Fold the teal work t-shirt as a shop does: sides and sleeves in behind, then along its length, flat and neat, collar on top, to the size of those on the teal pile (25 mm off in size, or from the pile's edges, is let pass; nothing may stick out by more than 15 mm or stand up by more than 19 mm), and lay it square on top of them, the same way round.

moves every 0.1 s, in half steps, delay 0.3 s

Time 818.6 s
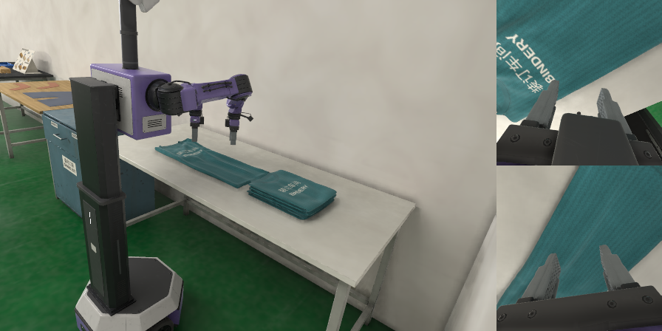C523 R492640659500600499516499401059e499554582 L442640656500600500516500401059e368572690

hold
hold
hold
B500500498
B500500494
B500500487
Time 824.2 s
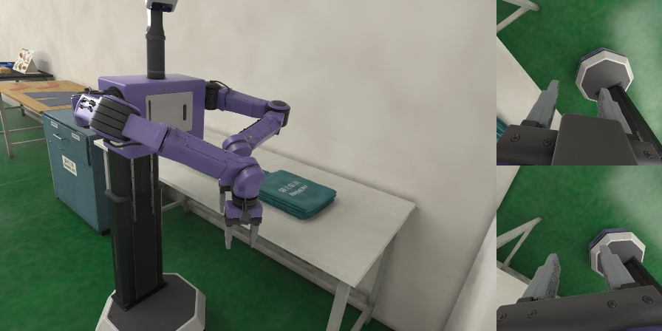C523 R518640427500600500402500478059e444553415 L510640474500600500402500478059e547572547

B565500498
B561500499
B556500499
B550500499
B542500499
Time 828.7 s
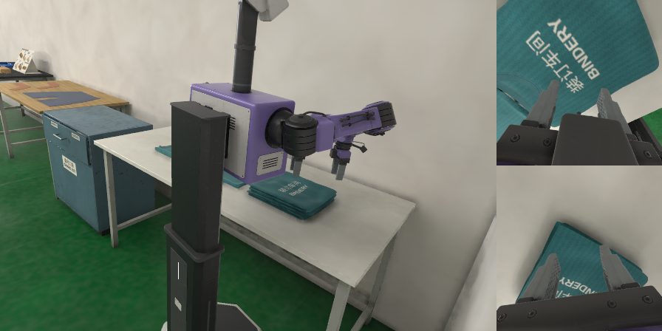C523 R610640580500600499512499401059e613554506 L563640576500600500512500401059e488572619

B509501579
B508501577
B508501575
B508501572
B508501568
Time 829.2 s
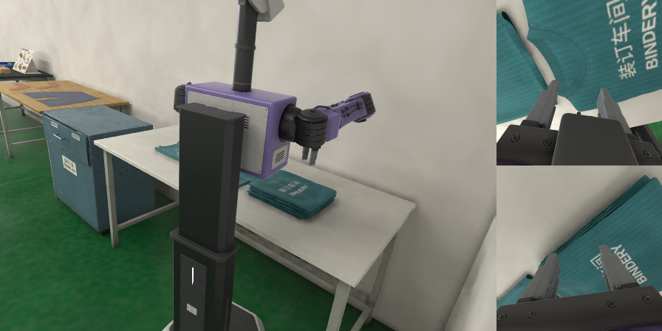C523 R583640615500600499541499409059e607554545 L539640597500600500541500409059e455572615

B507501564
B506501561
B506501558
R500498498 L500500498 B506501555
B505501550
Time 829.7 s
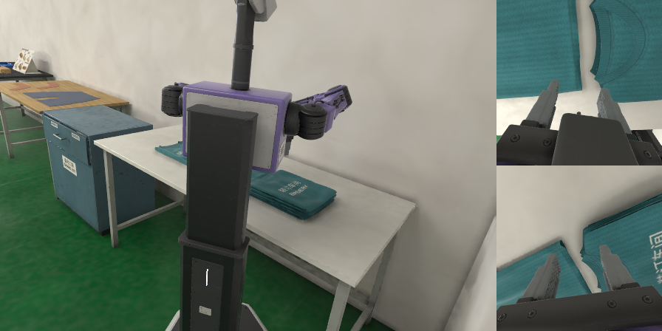C523 R552640637500600499563499422059e594554575 L514640608500600500563500422059e429572605

R502500500 L502500500 B505501546
L502500499500502500500 B505501541
B504501537
B503501532
B503501528
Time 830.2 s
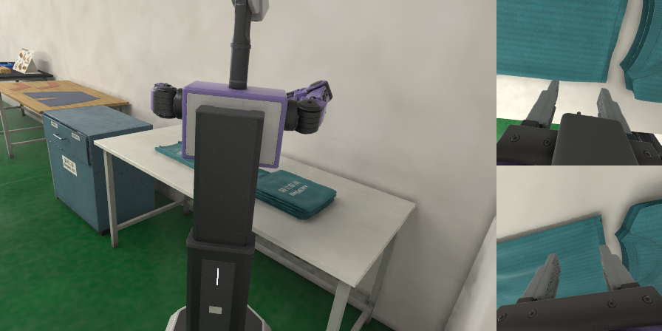C523 R526640648500600499577499436059e580554594 L495640613500600500577500436059e413572594

B502501523
R502500499 B501501518
R504500499 L502500500 B501501514
B501501509
hold
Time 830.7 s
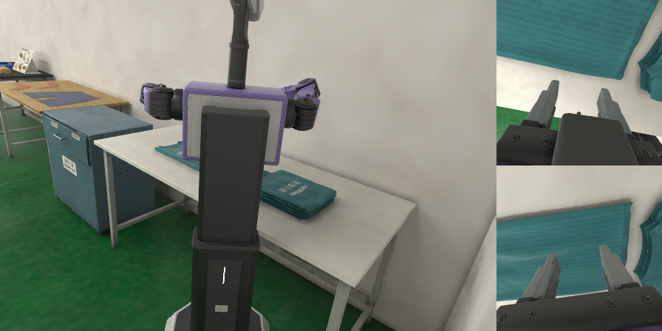C523 R512640651500600499583499444059e572554603 L484640613500600500583500444059e405572587

hold
hold
hold
R500498500500502500500
hold
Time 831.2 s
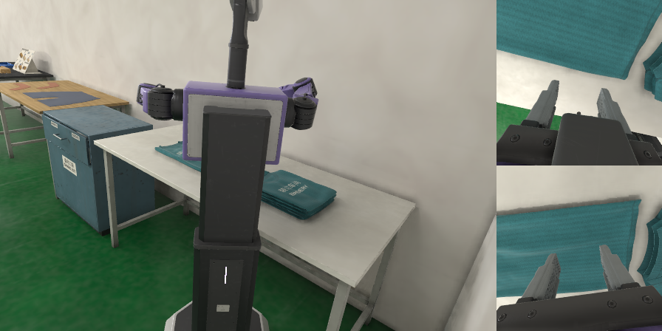C523 R509640652500600499584500446059e570553604 L482640613500600500584500445059e404572585

R500500500
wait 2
R507506498500502500500 L504508499500502500500
R513516497500504500500 L510516501500504500500
R519526497500506500500 L516526500500506500500
R522532495500506500500 L520532501500506500500
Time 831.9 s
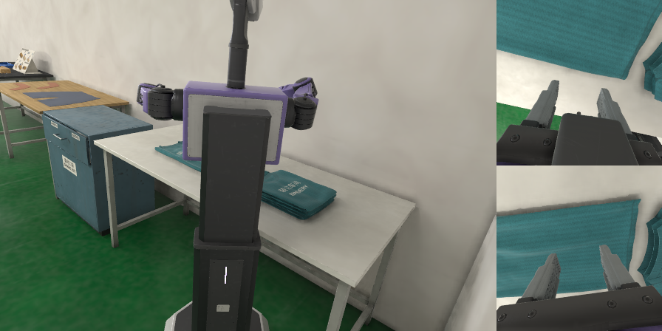C523 R509640652500600499584500445059e570553604 L482640613500600500584500445059e404572585

R526538494500508500500 L521540499500508500500
R528542495502508500500 L521544499500508500500e520534503
R526548494502508500500 L521550499500508500500
R526552494500506500500 L521552499
R522556493500506500500 L519556499502506500500
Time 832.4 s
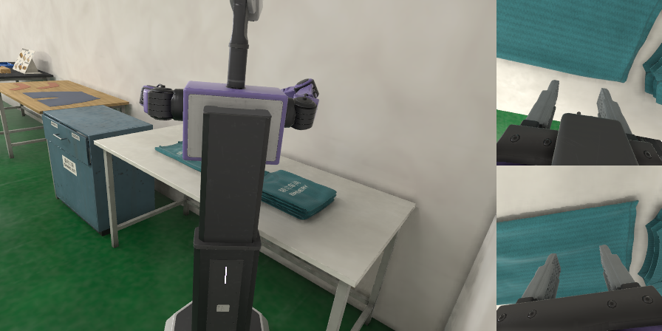C523 R513646651500600500581499442059e573555604 L485646613500600500581500442059e408576587

R519558497e508532500 L515556500
R515558498 L512556501
R511558499 L508558500e516536496
R508556500 L508556500e512538493
R504554499 L506554500
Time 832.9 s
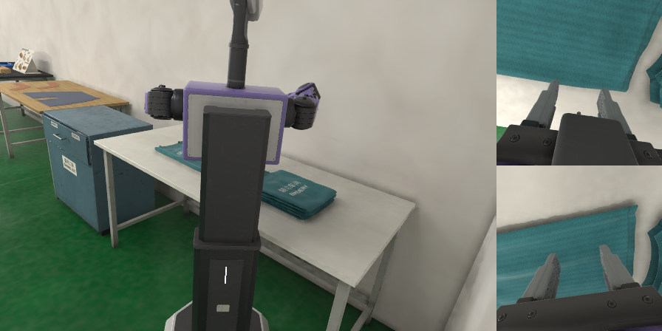C523 R518657650500600500579500438059e575561604 L489657613500600500579500438059e413582587

R504550501 L504548501
R502546500 L502544500
R504540501 L502538499
R502532500 L502532499
R500520500 L500520500
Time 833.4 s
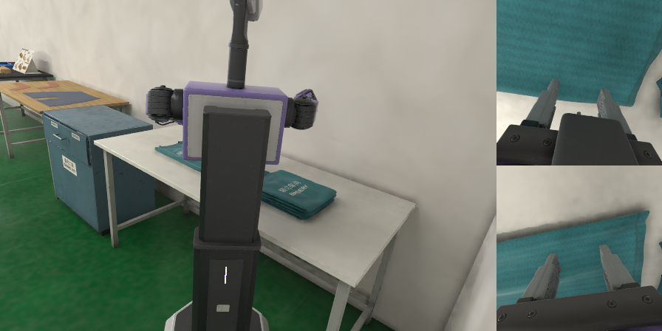C523 R520668650500600500579500438059e573568604 L491668613500600500579500438059e416589586

hold
L500502500500500500497
R500500500500500500497
hold
hold
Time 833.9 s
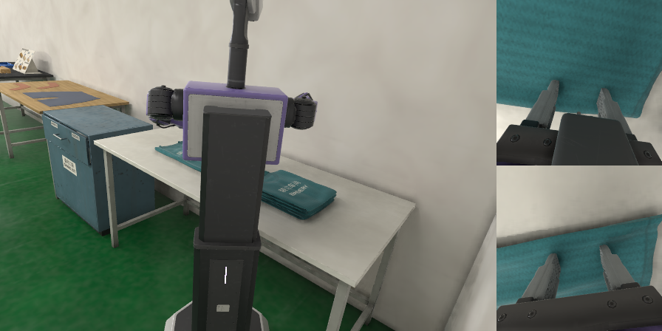C523 R520673650500600500578500438059e571570604 L491673613500600500579500438059e417590586

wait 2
R500502500 L500502500
R500504500 L500504500
R500508498 L500506500
R500510498 L498506500
R500510498 L498508500
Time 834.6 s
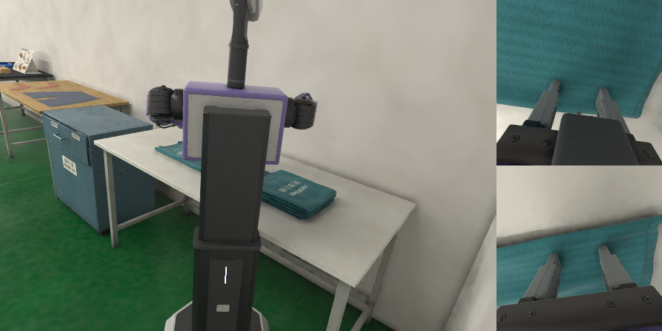C523 R520674650500600500578500438056e571570604 L491674613500600500579500438056e417591586

R500510500 L498508500
R500512500 L500508500
L500508500
R500510498500500500493 L500508500498500500493
hold
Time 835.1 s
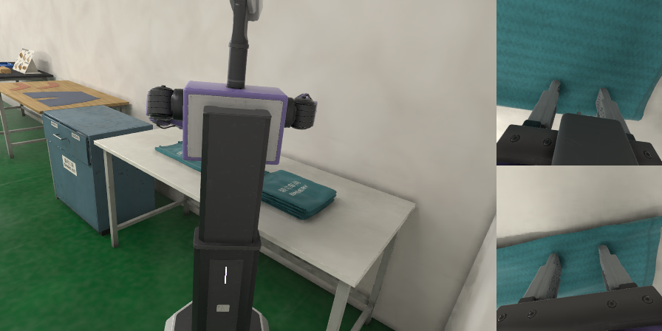C523 R520675650500600500578500438056e571571605 L491675613500600500579500438056e417591586

hold
R500508500 L498506501500500500500
R500508500500500500494 L498506501500500500494
hold
L500506500
